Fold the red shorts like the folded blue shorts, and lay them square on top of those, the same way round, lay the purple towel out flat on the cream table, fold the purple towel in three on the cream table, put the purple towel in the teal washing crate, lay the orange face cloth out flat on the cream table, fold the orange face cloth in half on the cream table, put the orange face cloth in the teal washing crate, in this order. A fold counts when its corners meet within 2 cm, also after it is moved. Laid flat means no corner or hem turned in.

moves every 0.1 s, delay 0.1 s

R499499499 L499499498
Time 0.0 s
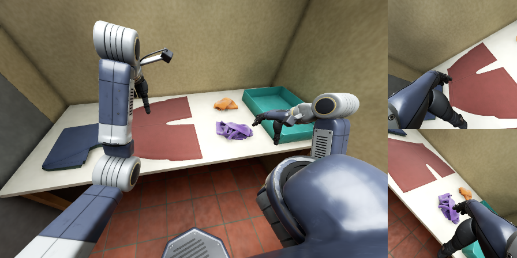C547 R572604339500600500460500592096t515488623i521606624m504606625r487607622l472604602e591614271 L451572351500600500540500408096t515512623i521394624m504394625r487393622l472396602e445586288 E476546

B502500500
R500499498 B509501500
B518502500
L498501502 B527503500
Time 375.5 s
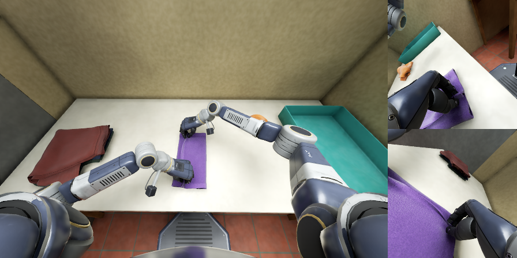C553 R487650352487599501401487503003t515537626i522556627m504554627r487548622l473554609e575591301 L485651292500600499400500503003t515465626i521446627m504448626r487450622l472449609e390609264 E500552

Rt501520493i499488495m501492496r500499500l500495500 Lt501480494i499511496m501506497
Rt503535485i498482492m501489494 Lt504466485i498518492m501509495
Rt506545476i497477488m501486492 Lt506455477i498523489m501512493
R501501500t506542477
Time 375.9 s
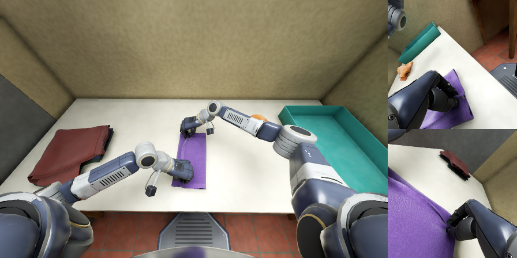C553 R487650351487599501401487503000t514539625i520554626m503553627r487548622l472549609e575591301 L485651292500600499400500503000t515464625i522449626m504450626r487453622l473451609e390609264 E500552

R501501500i499475488 Lt505458477
L501500499t505458477i497523488
hold
hold
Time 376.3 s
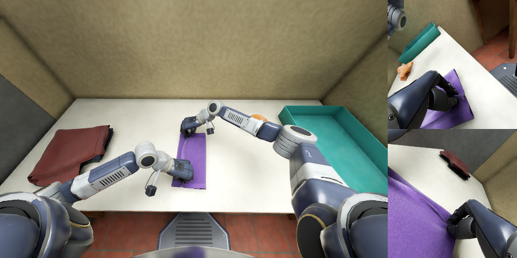C553 R488650352487599501401487503000t515541625i522554627m505553627r487547622l473549609e575591301 L485650292500600499400500503000t516463625i522449626m508450626r487453622l473451609e390609264 E500552

R500500499500500502500 L500499499500500501500
R500499499500500503500 L500498499500500502500
R500497499500501505500 L500497498500500504500
R500496499500500507500 L499497498500500506500
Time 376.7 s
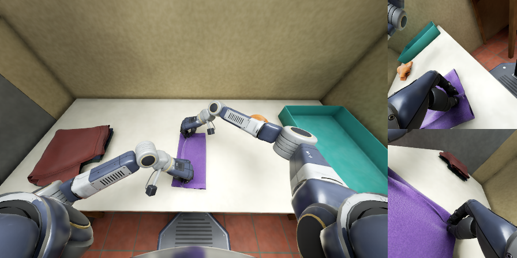C553 R487650351484599501401484504000t515541625i522554627m505553627r487547622l473549609e576593300 L485650292498600499400498503000t516463625i522449626m508449626r487453622l473451609e391609266 E500552

R499497500500500508500 L499497499501500507500
R499498500500500508500 L498498499501500508500
R498499499501500508500 L497499499500500508500
R498499500501501508500 L496500499500500508500
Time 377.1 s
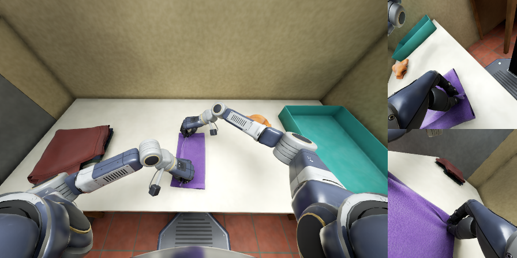C553 R486649351471596501404471503000t515541625i522554627m505553627r487547622l473549609e577598296 L484649292485599500401485504000t516463625i522449626m508449626r487453622l473451609e393607273 E500552

R497500499500500507500 L496500500500500507500
R497500499500500505500 L496499500501500505500
R497499499500500504500 L497500499500500504500
R498500499500500503500 L498500498500500503500
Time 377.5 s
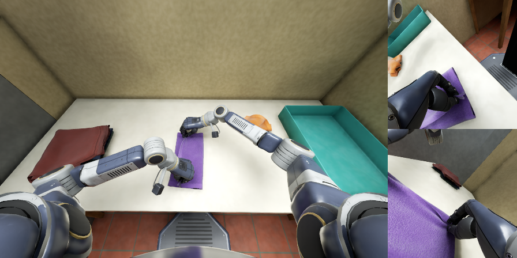C553 R485649352463593501407463504000t515541625i522555627m505553627r487547622l473549609e576602294 L482649292477597501403477503000t516463625i522449626m508449626r487453622l473451609e395606277 E500552

R499500499
hold
hold
hold
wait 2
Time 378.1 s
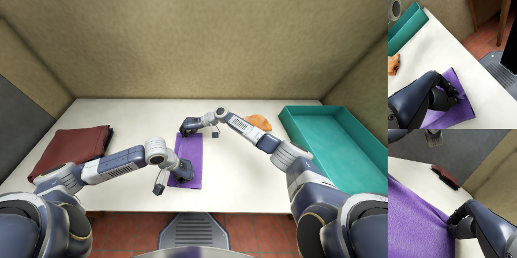C553 R484649352462592501408462504000t515541625i522555627m505553627r487547622l473549609e576603294 L481649292475597501403475503000t516463625i522449626m508450626r487453622l473451609e395606278 E500552

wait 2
R499499499e500497502 L500499499
R499497499 L500498499
R500496499 L500496499
R501495499 L500495499
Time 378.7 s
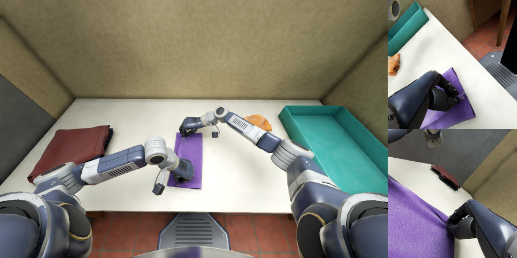C553 R484648352462592501408462504000t515541625i522555627m505553627r487547622l473549609e576602294 L481648292475597501403475503000t516463625i522449626m508450626r487453622l473451609e395605278 E500552

R501494499 L500494499
R500493499 L500493499
R499493499 L499493499
R499493500 L498494499
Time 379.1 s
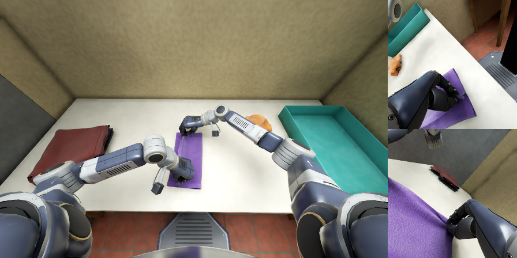C553 R484645351462592501408462504000t515541625i522555627m505553627r487547622l473549609e577601295 L481645292476597501403476503000t516463625i522449626m508450626r487453622l473451609e395605279 E500552

R497494500 L497495499
R496495499 L496496499
R496496499 L495496498
R496497499 L495497499
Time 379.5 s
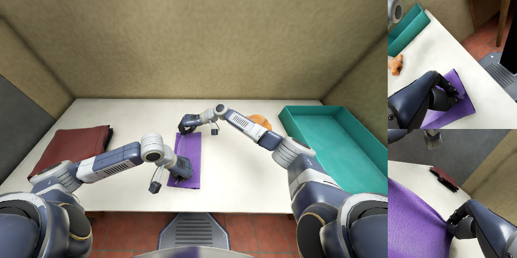C553 R483643352462592501408462504000t515541625i522555627m505553627r487547622l473549609e577600295 L479643292476597501403476503000t516463625i522449626m508450626r487453622l473451609e394604278 E500552

R497498499 L496498499
R498499499 L498499499
R499499499 L499499499
hold
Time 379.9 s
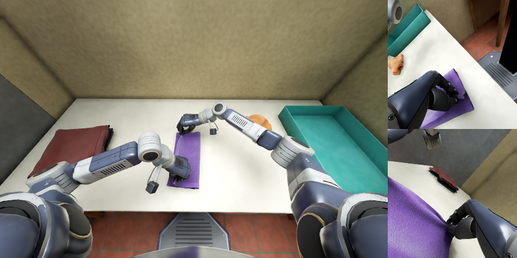C553 R481643352462592501408462504000t515541625i522555627m505553627r487547622l473549609e576600296 L478643292476597501403476503000t516463625i522449626m508450626r487453622l473451609e393603277 E500552

hold
R500500499 L500501499
R499502499 L499502499
R498504499 L498504499
R498505499 L498505499
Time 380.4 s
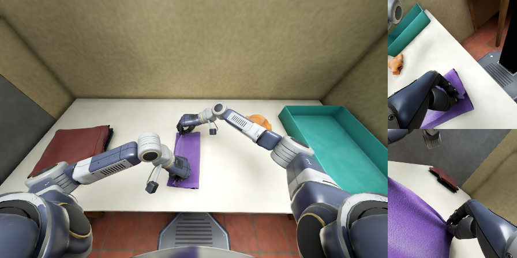C553 R481644352462592501408462504000t515541625i522555627m505553627r487547622l473549609e575600296 L478643292475597501403475503000t516463625i522449626m508450626r487453622l473451609e392603277 E500552

R498506499 L498506499
R499507499 L499507499
R499508499 L499508498
R500508499e497501500 L499508498
